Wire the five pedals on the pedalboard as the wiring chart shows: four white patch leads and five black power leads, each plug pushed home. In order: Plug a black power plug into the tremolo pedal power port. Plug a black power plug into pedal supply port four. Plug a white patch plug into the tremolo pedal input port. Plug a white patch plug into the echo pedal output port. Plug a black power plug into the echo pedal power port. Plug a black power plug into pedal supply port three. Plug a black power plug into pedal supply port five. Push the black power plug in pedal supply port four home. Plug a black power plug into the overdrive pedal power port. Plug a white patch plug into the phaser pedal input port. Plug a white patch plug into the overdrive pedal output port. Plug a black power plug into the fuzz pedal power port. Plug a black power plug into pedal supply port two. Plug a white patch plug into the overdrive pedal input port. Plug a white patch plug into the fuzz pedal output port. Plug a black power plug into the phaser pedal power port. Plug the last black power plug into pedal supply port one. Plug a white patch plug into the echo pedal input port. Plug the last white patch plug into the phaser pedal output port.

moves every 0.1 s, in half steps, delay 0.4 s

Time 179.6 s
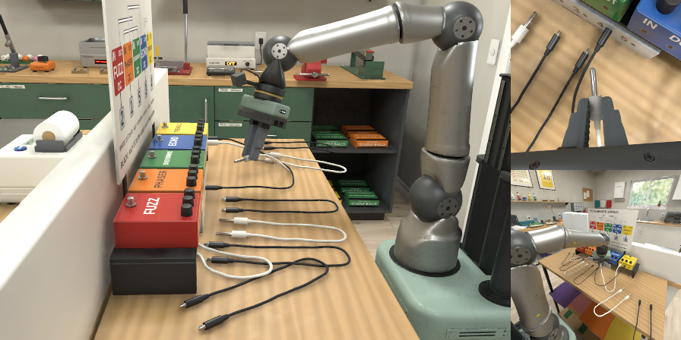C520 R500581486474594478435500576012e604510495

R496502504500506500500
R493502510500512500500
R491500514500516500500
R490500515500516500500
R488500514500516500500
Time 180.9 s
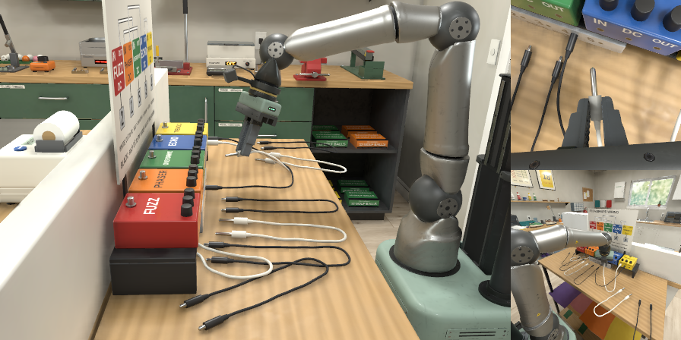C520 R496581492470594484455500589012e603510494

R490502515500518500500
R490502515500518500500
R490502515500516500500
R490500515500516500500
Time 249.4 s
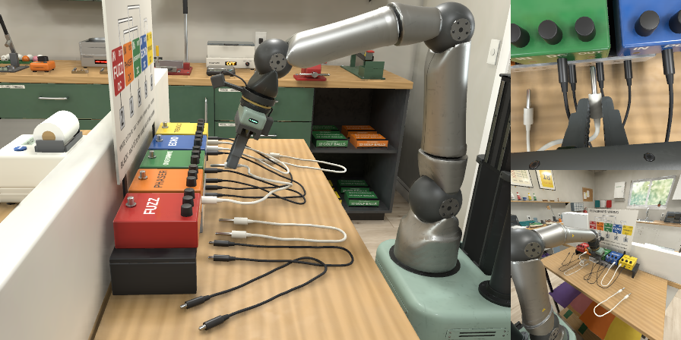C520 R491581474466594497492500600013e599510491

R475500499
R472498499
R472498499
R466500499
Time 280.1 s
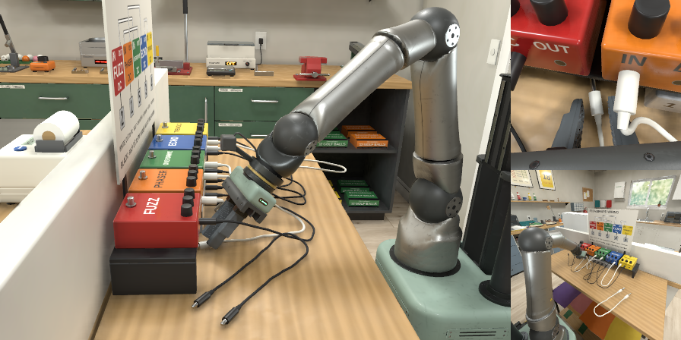C520 R484598423439576478466499594026e587513481

R493504498499502499500
R492504497499504499500
R493504496500506500500
R493502498500508500500
R493502496499508499500
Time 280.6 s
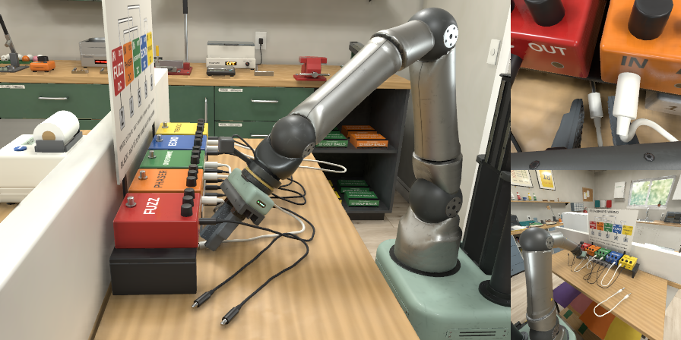C520 R484599423439576478466500594026e587513480

R492502497499506499500
R494504497500504500500
hold
hold
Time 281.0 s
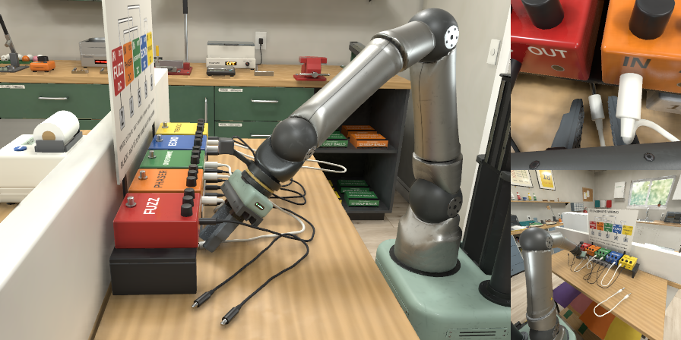C520 R483599422437575481471500596026e586513479

hold
hold
R496502498500498497474
hold
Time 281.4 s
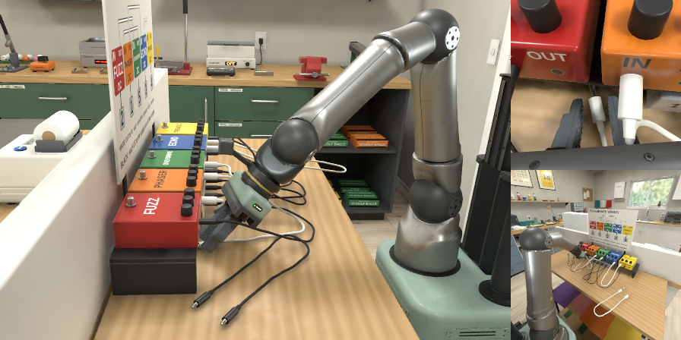C520 R483599422436575483474500597026e586514478

hold
R497502497500500500500
R500502497
R516496502501502499500
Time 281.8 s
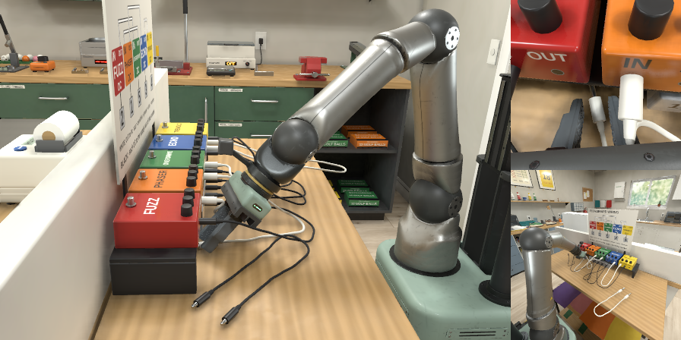C520 R483599422436575483474500596026e586514478

R535486505500506497500
R551472504500508500500
R557462502500512500500
R544446489501518499500
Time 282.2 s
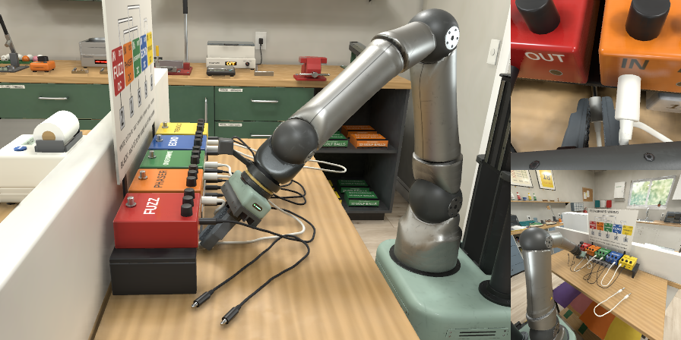C520 R483599422436575482474500597013e586514478

R529434475501520499500
R509440472500518500500
R496456479500512500500
R493478487
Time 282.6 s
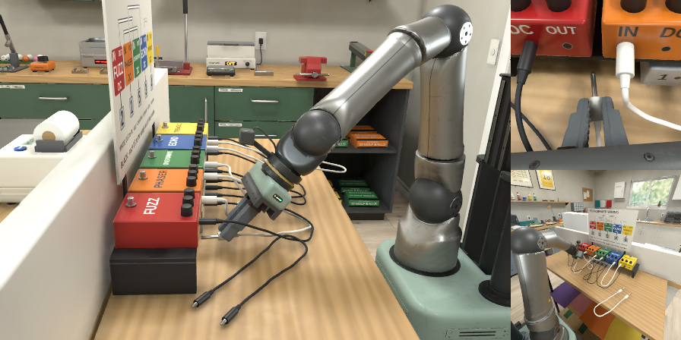C520 R492594423435575486480501598013e595511482

hold
hold
hold
R490500501
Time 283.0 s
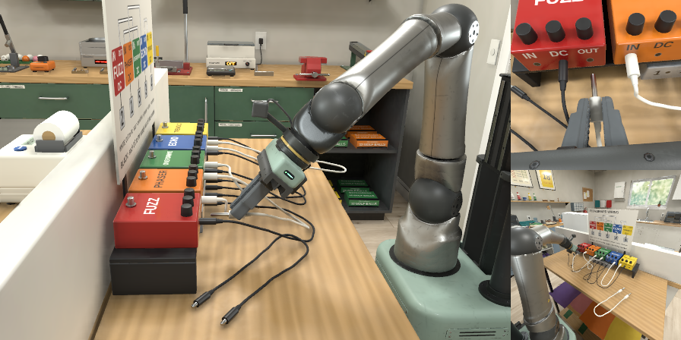C520 R496581418435576495492500600013e596511481

R479500501
R475502499
R476500498
R476500498
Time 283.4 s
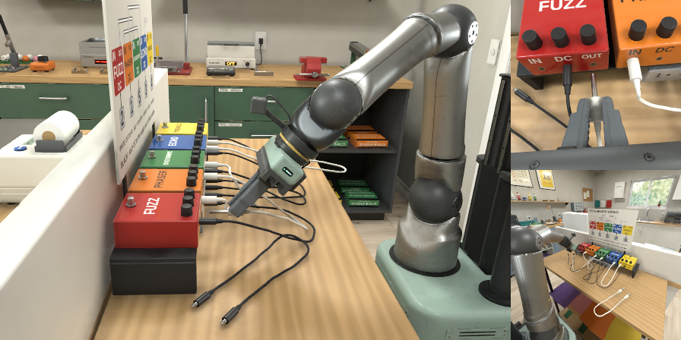C520 R495580418435575495493500600013e596511481

R475500499
R473500498
R472500499
R469500499
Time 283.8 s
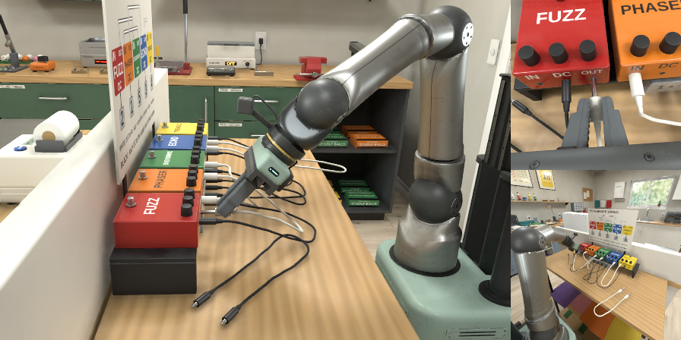C520 R490580417435576495493500600013e593512479

R469500499
R477500499
R483500499
R493500501
